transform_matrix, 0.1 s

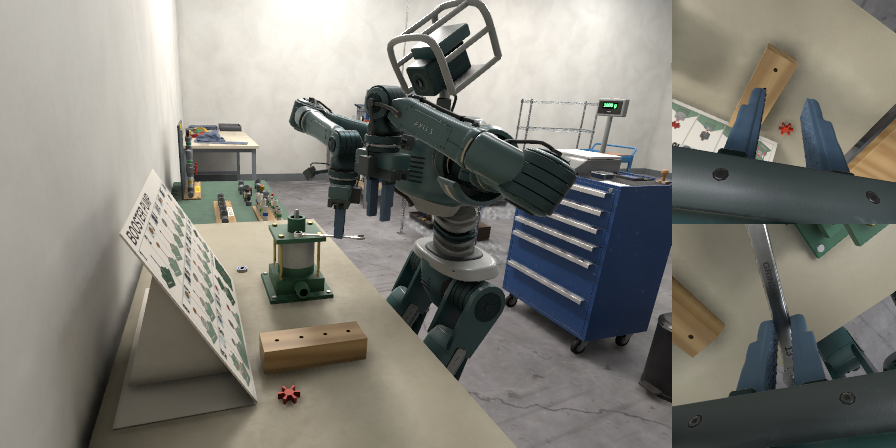R 333 99 207, 2 -2 -100, -44 -90 1, 13. L 310 271 302, -1 0 -100, -29 96 0, 31. Base. Camera 638 1021 523, -29 -91 -29, -95 29 4
right matrix: 0.897 -0.441 0.021 0.333 -0.440 -0.898 -0.018 0.099 0.027 0.007 -1.000 0.207; gripper: 0.013
left matrix: -0.958 -0.286 -0.006 0.310 -0.286 0.958 -0.002 0.271 0.006 0.000 -1.000 0.302; gripper: 0.031
base: 0.000 0.000 0.000

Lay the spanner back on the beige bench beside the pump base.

right matrix: 0.984 -0.176 0.029 0.336 -0.176 -0.984 -0.014 0.104 0.031 0.009 -0.999 0.183; gripper: 0.000
